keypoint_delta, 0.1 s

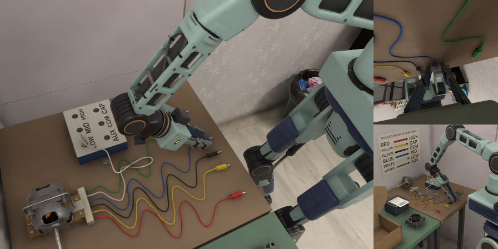R 106 680 476, 62 71 32, -46 0 89, 30. Base. Camera 705, 8 79 61, 100 -10 0

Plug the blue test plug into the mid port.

R500500500486500527514500473
